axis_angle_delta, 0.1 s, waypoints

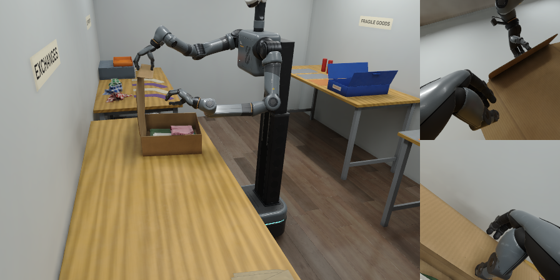R 736 -46 471, 6 0 -100, 99 -14 6, 62, tips 17 7 124, 27 85 125, 6 85 124, -16 86 121. L 636 214 344, 81 -40 -42, -38 18 -91, 14, tips 17 -32 123, 25 -62 125, 6 -62 125, -14 -63 121. Base. Camera 900 1868 860, -26 -87 -41, -96 28 1

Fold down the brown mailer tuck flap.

right position: 1.4 -0.2 4.0; rotation: -0.15 -0.99 -0.01 2.9; gripper: 6.1; thumb: 0.0 0.2 0.0; index: 0.0 0.0 0.0; middle: 0.0 0.0 0.0; ring: 0.0 0.0 0.0
left position: 0.0 -0.1 -0.1; gripper: 1.3; thumb: 0.0 0.0 0.0; index: 0.0 0.0 -0.1; middle: 0.0 0.0 0.0; ring: 0.0 0.0 0.0
base: 0.0 0.0 0.0
